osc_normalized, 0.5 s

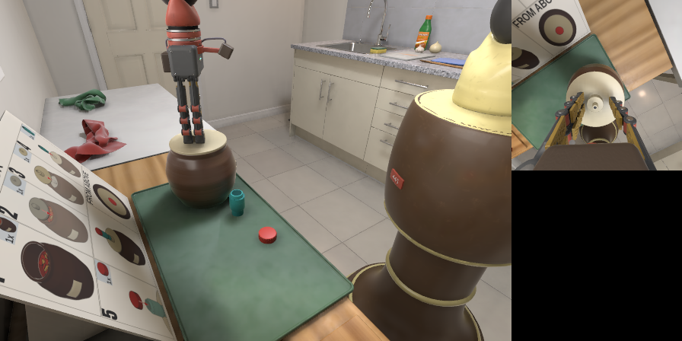R 703 -3 185, 0 0 -100, 0 -100 0, 52. Camera 583 590 431, -2 -85 -52, -100 3 -1

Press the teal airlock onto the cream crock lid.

[0.000, 0.013, 0.111, -0.001, 0.002, -0.006, 0.15]
